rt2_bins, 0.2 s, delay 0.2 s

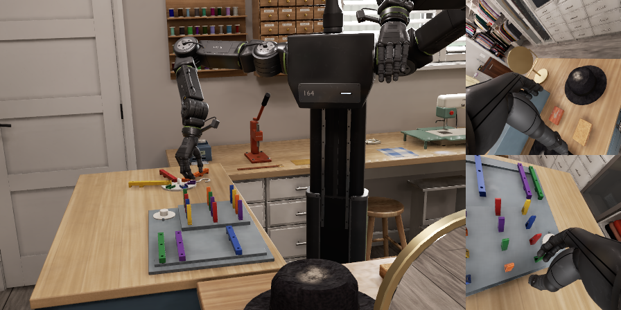R 302 -393 126, -21 20 -96, 91 -32 -26, 30, tips 13 18 105, 20 61 105, 6 61 105, -8 34 56, -18 33 50. L 537 183 454, 0 0 -100, -100 0 0, 81, tips 13 10 103, 18 -89 104, 3 -90 105, -11 -90 102, -24 -88 86. Base. Camera 1670 229 557, -91 -33 -24, -33 94 -4

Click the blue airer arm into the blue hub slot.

0 162 158 128 120 129 105 157 128 128 128 128 128 128 128 128 128 128 128 128 128 128 128 128 128 128 128 128 128 0 128 128 128 128 128 128 128 128 128 128 128 128 128 128 128 128 128 128
